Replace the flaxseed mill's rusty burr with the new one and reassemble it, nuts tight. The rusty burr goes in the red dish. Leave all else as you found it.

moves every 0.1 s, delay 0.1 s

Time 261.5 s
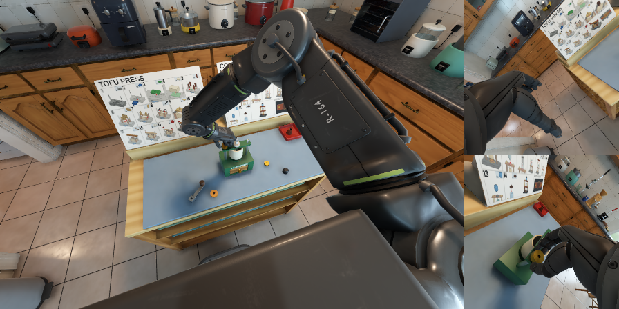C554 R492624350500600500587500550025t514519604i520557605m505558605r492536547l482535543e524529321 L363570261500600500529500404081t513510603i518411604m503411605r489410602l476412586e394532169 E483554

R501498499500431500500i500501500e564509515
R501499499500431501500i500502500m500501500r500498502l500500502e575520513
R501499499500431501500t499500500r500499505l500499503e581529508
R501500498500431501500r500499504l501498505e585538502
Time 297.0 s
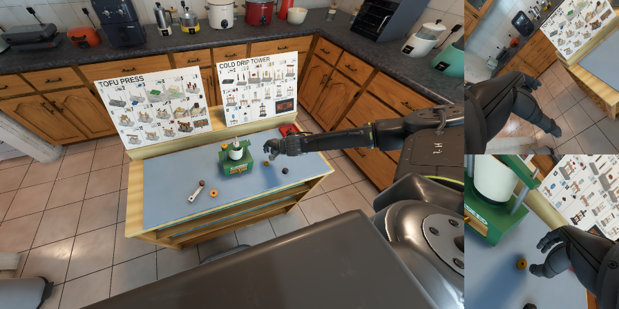C554 R542650354501600500465501594032t513517605i520562606m506561605r492534555l482533550e603559304 L362570261500600500529500404081t513510603i518411604m503411605r489410602l476412586e393532169 E483554

hold
R499502499
hold
hold
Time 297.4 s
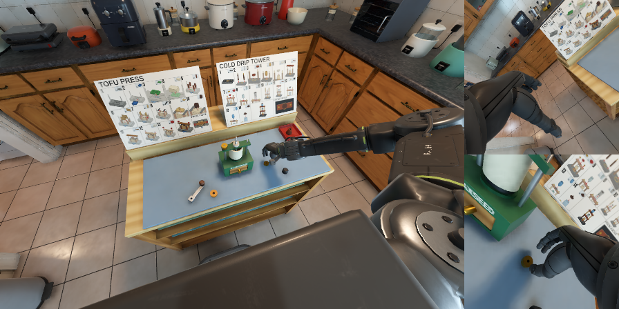C554 R542654354500600500461500592032t513517605i520562606m506561605r492534555l482533550e602562305 L362570261500600500529500404081t513510603i518411604m503411605r489410602l476412586e393532169 E483554

hold
hold
R500500500
hold
hold
R500499500
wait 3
R501511499m500501500
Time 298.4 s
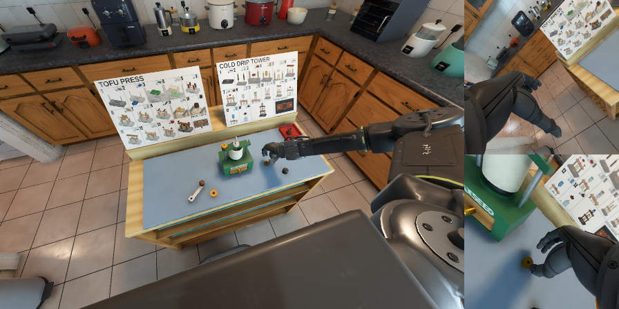C554 R542654354500600500462500592032t513517605i520562606m506561605r492534555l482533550e602562305 L362570261500600500529500404081t513510603i518411604m503411605r489410602l476412586e393532169 E483554

R501522498
R501529498
R500527498
R500518499
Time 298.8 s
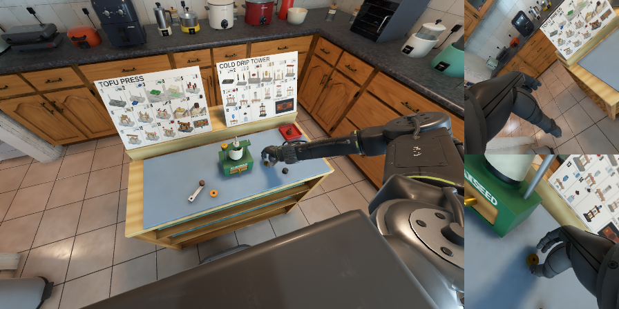C554 R542661354500600499461500592033t513517605i520562606m506562605r492534555l482533550e600565306 L362570261500600500529500404081t513510603i518411604m503411605r489410602l476412586e393532169 E483554

hold
hold
hold
hold
Rt499503500i500496500m500497500
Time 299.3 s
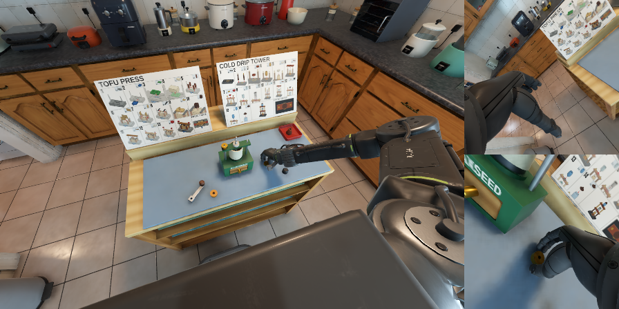C554 R542665354500600500462500592033t513517605i520562606m506562605r492534555l482533550e598568307 L362570261500600500529500404081t513510603i518411604m503411605r489410602l476412586e393532169 E483554

Rt499505500i500494500m500495500
Ri500494500m500495500
Rt500505500i500494500m500495500
Rt500505500i500494500m500495500
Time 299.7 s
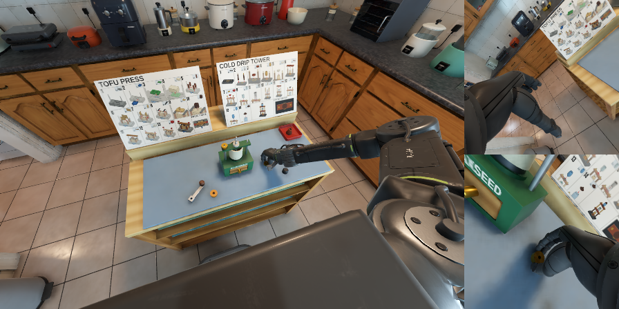C554 R542665354500600500462500592023t512521605i520556606m506558605r492534555l482533550e598568307 L362570261500600500529500404081t513510603i518411604m503411605r489410602l476412586e393532169 E483554

Ri500494500m500495500
Rt500503499i500498499m500498499
Rt501509497i499496498m499496498r500500499l500500499
Rt502515495i499494497m499494497r500500497l500500498
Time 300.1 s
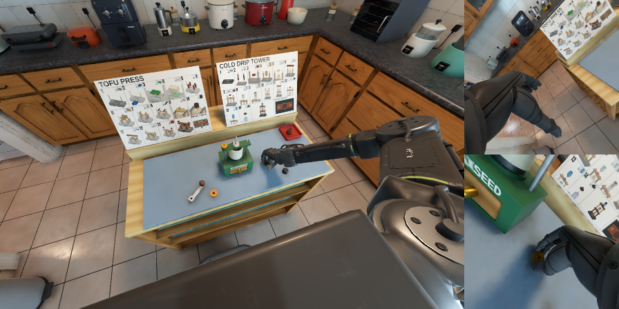C554 R542665354500600500462500592020t512522605i520553606m506555606r492534555l482533550e598568307 L362570261500600500529500404081t513510603i518411604m503411605r489410602l476412586e393532169 E483554

Rt502516495i499493498l501500498
R501498499i499492498m500493497l501500498
R500489499t501514496m500492497r500500498l501500498
R500477500r500500498
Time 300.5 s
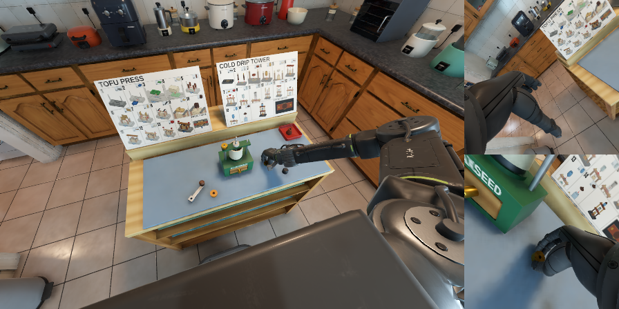C554 R542664354500600500462500592017t513524604i520553605m505555605r492534552l483533548e598568307 L362570261500600500529500404081t513510603i518411604m503411605r489410602l476412586e393532169 E483554

R501458500r500500498l500500498e512475495
R501442500e518469489
R501430499r500500498l500500498e523468482
R500423499e524470478
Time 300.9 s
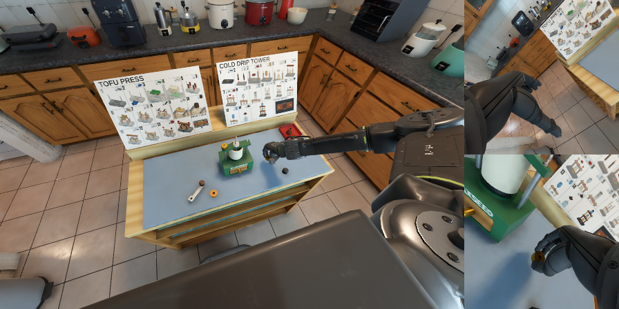C554 R542650354500600500462500592017t512524604i520553605m505555605r492534550l482533546e602562305 L362570261500600500529500404081t513510603i518411604m503411605r489410602l476412586e393532169 E483554

R500420499e523474476
R499420499500498500500r500501498l500501499e519477478
R493429499500490500500e512481484 Le500498501
R486441500500480500500
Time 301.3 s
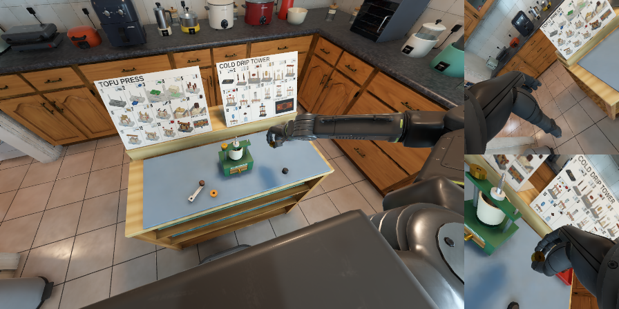C554 R541625354500600500461500592017t512524604i520552605m505555605r492534548l482534544e610553297 L362570261500600500529500404081t513510603i518411604m503411605r489410602l476412586e393533169 E483554

R481459501499468500500
R480474502499459500500r499501499l500501499
R479485503500453500500
R478491504500450501500
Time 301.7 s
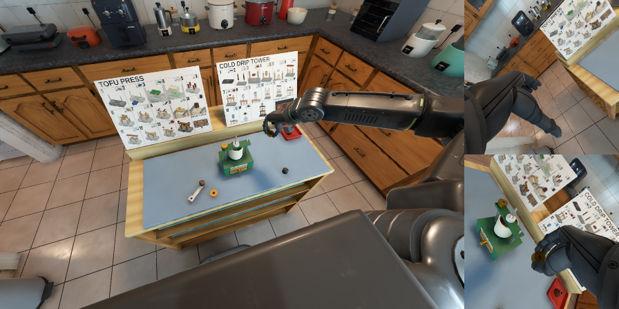C554 R536611355501600499431501572017t512524604i520552605m505555605r492535547l482535543e611548296 L362570261500600500529500404081t513510603i518411604m503411605r489410602l476412586e393532169 E483554

R476494504501449501500
R475496503500449501500
R475497503500450501500
R476499502500450501500e464504533
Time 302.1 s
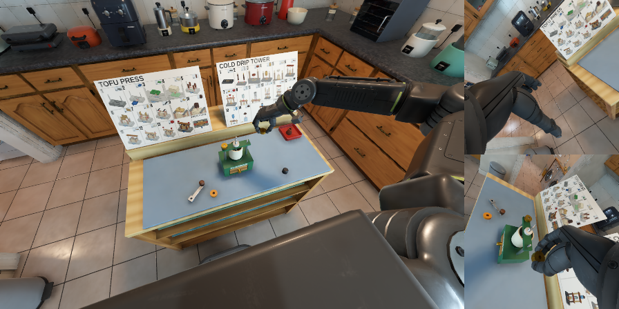C554 R528609356501600500403501522017t512524604i520552605m505555605r491535547l482535543e604547303 L362570261500600500529500404081t513510603i518411604m503411605r489410602l476412586e393532169 E483554

R478500502500450502500e460504533
R481502501500450501500e457505532
R483504501500450501500e454507530
R485507501500450501500e450508528
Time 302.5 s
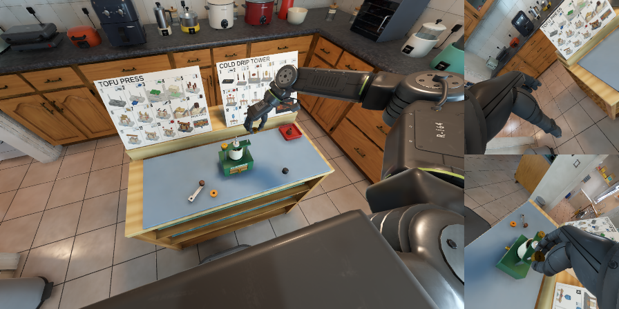C554 R521610357500600500406500465017t512524604i520552605m505555605r491535547l482535543e592549314 L362570261500600500529500404081t513510603i518411604m503411605r489410602l476412586e393532169 E483554

R487512501500450501500e447504526
R488517499500452500500e438487524 Le500499501
R492519498500456500500e431469520
R496517500501463500500e428461514
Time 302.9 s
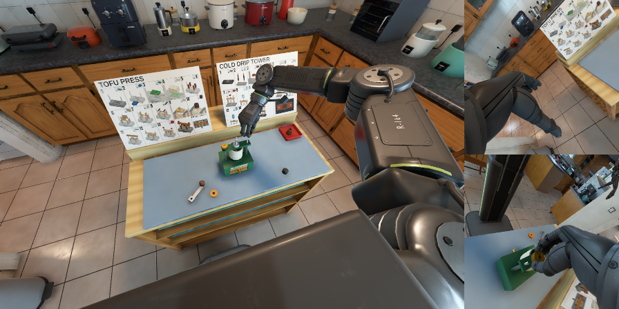C554 R516615357499600498440498420017t512524604i520552605m505555605r491535547l482535543e575550323 L363570261500600500529500404081t513510603i518411604m503411605r489410602l476412586e394532168 E483554

R501512502502475500500e444471508
R502510502
R503507501502495499500
hold
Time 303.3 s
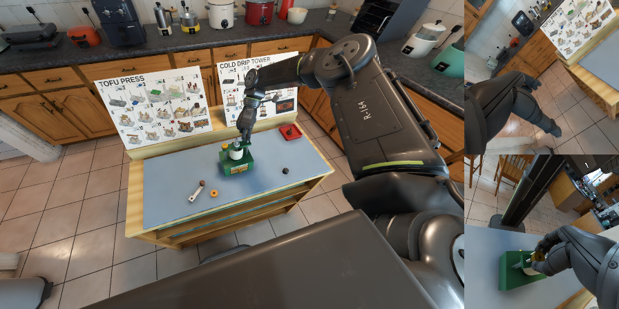C554 R515619357499600500465499406017t512524604i520552605m505555605r491535547l482535543e557540327 L363570261500600500529500404081t513510603i518411604m503411605r489410602l476412586e395531169 E483554

hold
hold
hold
hold
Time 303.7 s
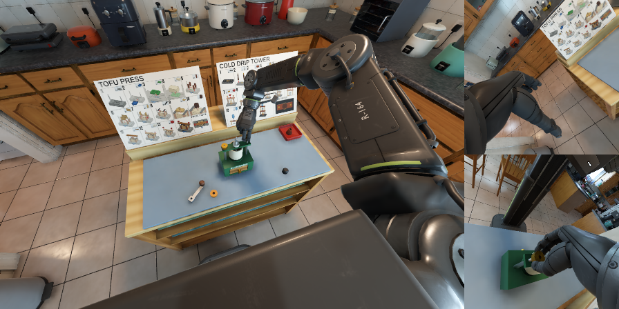C554 R515620358500600500465500406017t512524604i520552605m505555605r491535547l482535543e555540327 L363570261500600500529500404081t513510603i518411604m503411605r489410602l476412586e394531168 E483554

hold
hold
R502500498
hold
hold
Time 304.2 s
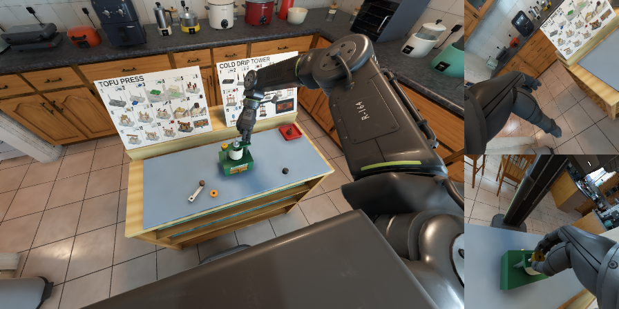C554 R516620357500600500465500406017t512524604i520552605m505555605r491535547l482535543e555540327 L363570261500600500529500404081t513510603i518411604m503411605r489410602l476412586e394531168 E483554

hold
R502501499
R503502498
R503504498e505508501
R503504498e505510501 Le498503501
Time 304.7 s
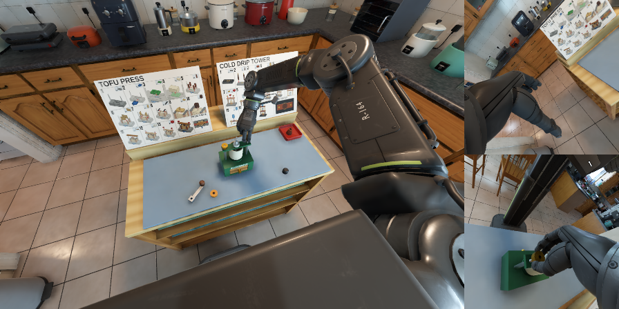C554 R516621357500600500465500406017t512524604i520552605m505555605r491535547l482535543e556540327 L363570261500600500529500404081t513510603i518411604m503411605r489410602l476412586e394531168 E483554

R502505499e505511501
R502505499i498492497r500501500
R501504499
hold
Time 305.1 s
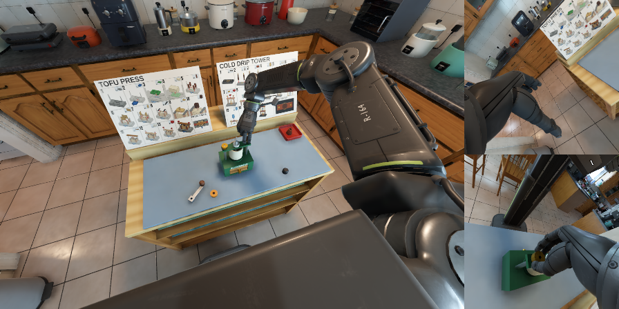C554 R516623357500600500465500406017t512524604i520552605m505555605r491536547l482535543e557543327 L363570261500600500529500404081t513510603i518411604m503411605r489410602l476412586e394532168 E483554

hold
hold
R501502499
R500503499500502500500e502508501
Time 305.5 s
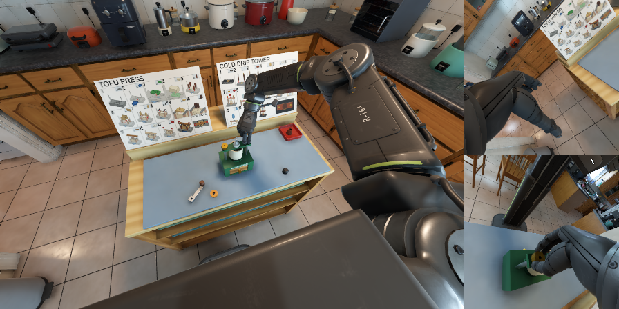C554 R516623357500600500465500406017t512523604i520552605m505555605r491536547l482535543e558543327 L363570261500600500529500404081t513510603i518411604m503411605r489410602l476412586e394532168 E483554

R500503499500506500500e508510500
R500502499500514501500
R501501498500532501500e537511494
R501500498500550500500e557516487
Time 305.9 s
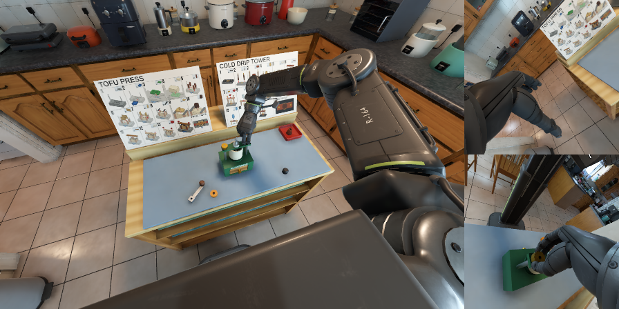C554 R516624357500600500457500410017t512523604i520552605m505554605r491536547l482535543e560546327 L363570261500600500529500404081t513510603i518411604m503411605r489410602l476412586e394532168 E483554

R501500499500563500500e568518480
R501500500500569501500e567515475
R501500500501571501500
R502500500501569501500
